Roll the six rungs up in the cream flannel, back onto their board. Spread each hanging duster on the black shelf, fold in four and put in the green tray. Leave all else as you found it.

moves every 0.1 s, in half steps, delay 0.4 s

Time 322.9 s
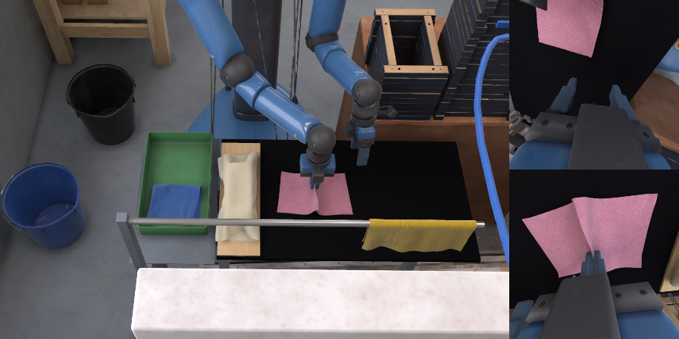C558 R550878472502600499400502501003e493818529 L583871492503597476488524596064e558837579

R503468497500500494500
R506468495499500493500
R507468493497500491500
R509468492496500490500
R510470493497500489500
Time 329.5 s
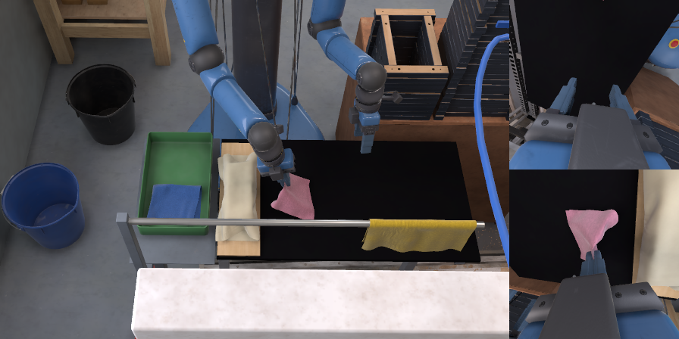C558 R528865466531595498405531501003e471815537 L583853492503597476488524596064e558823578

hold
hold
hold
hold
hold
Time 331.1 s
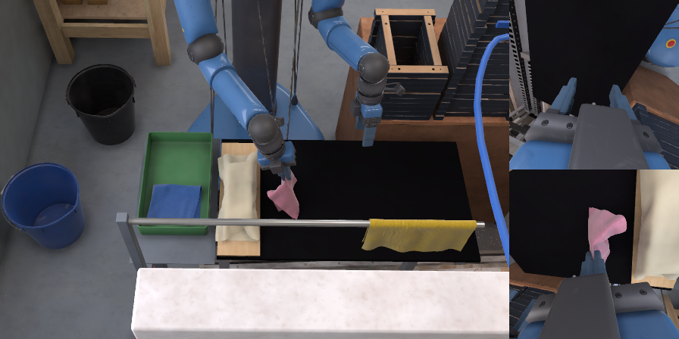C558 R528858466531595498405531501003e471805537 L583846492503597476488524596064e558812579

R497470503496502504500
R496460504496502507500
R494454505494502508500
R496452507494502508500
R494456505494502508500
R491460505494502508500
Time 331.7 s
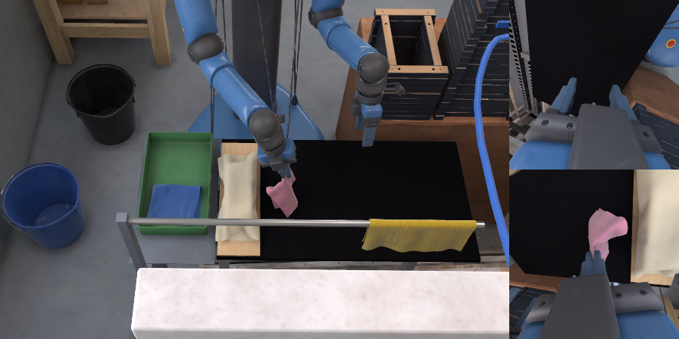C558 R528854466529596496404529501003e471805538 L583846492503597476488524596064e558812579

R483468508493502507500 L500500500
R470474512491502508500
R453478514491500508500
R440480515493500510500
R429482518493502510500
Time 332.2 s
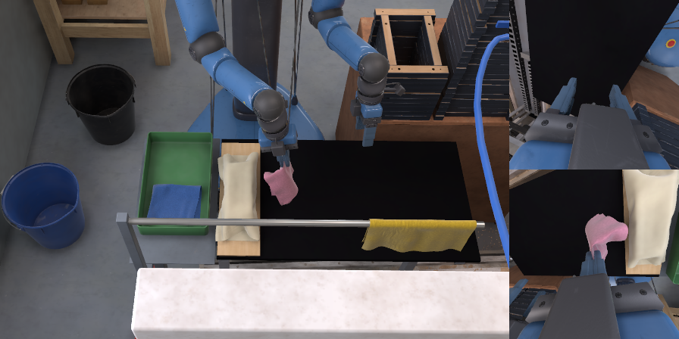C558 R526842468521597490402521502003e472806539 L583846492503597476488524596064e558812579

R423486521493502510500
R422492522494500511500
R423496523495500513500
R417500526497502517500
R410502527497502517500
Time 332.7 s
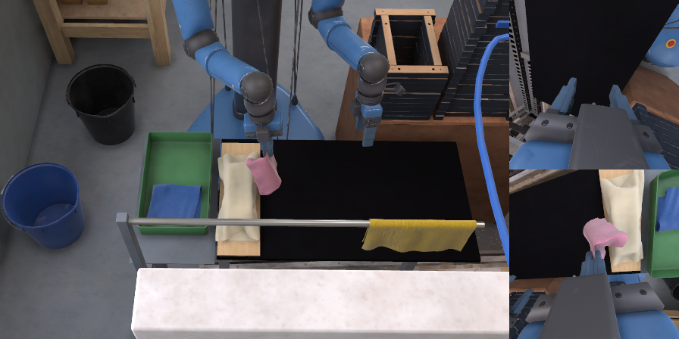C558 R512836472513597482401514501003e467809546 L583846492503597476488524596064e558812579

R404504530497500517500
R400504531498500518500
R399504533499500520500
R400506531499500520500
R402506527499500523500
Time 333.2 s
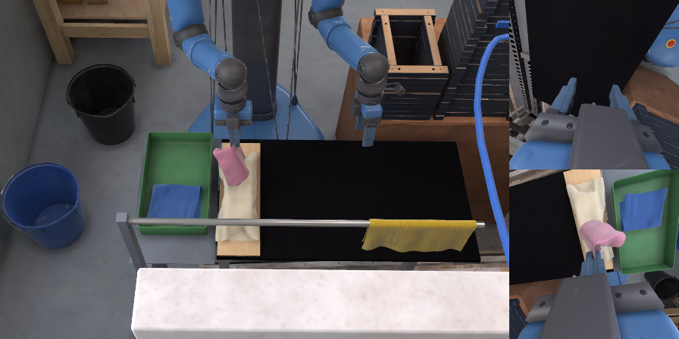C558 R489835479501597477400502502003e458812558 L583846492503597476488524596064e558812579

R403506526501500524500
R402508527504500524500
R399512527505502526500
R397512525506504527500
R400514526506504527500
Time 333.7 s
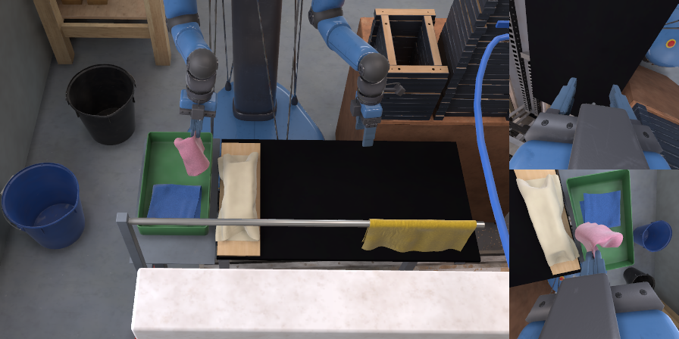C558 R462836487485596476401484501003e453813572 L583846492503597476488524596064e558812579

R409514523508502526500
R417516520508504526500
R430516516506504524500
R442516514506504521500
R449516510506504521500
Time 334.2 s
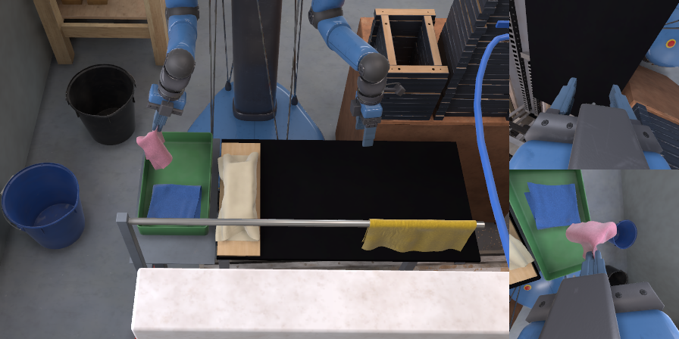C558 R434839495463591481407462502003e453812581 L583846492503597476488524596064e558812579

R456518509507504519500
R463518507505502514500
R470520506504502513500
R481526507504504510500
R489532505504504504500
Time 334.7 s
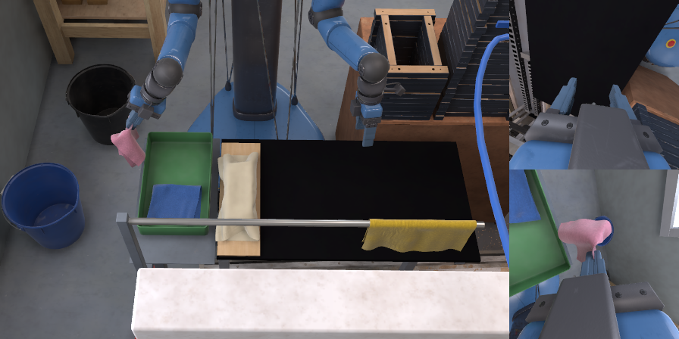C558 R417843499446583488416445502003e454812584 L583846492503597476488524596064e558812579

R494536503504504502500
R497538503503504500500
R500526503
hold
hold
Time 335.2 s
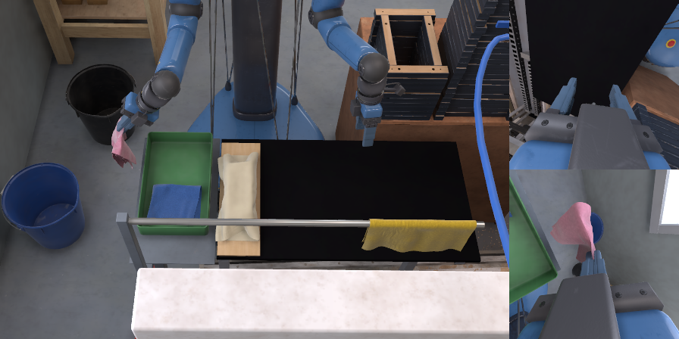C558 R408851501436577495423436501003e455812584 L583846492503597476488524596064e558812579

hold
hold
hold
hold
hold
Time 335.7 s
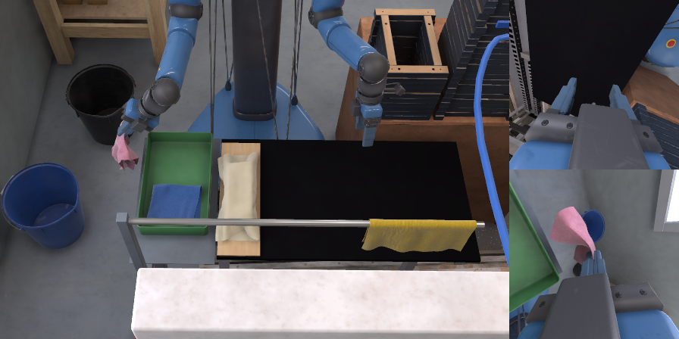C558 R408856502436577497423436502003e455812583 L583846492503597476488524596064e558812579

hold
R500500500501500501500
hold
hold
hold
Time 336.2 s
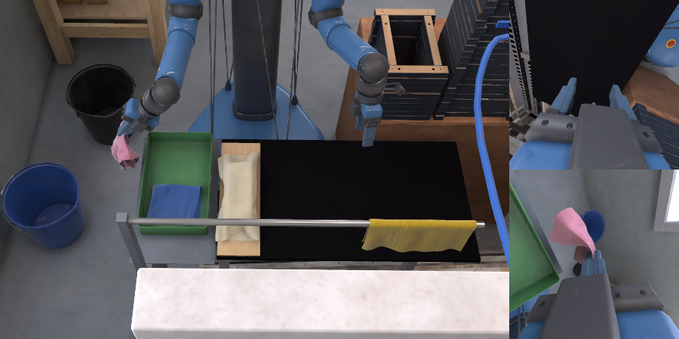C558 R408856502436577497423436502003e455812583 L583846492503597476488524596064e558812579

hold
hold
hold
hold
hold
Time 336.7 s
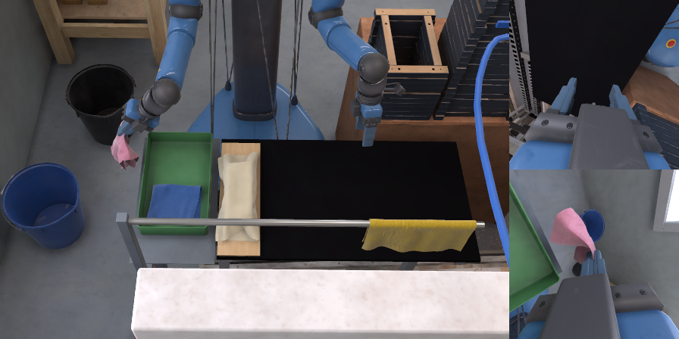C558 R408856502436576497424436501003e455812583 L583846492503597476488524596064e558812579

hold
hold
hold
hold
hold
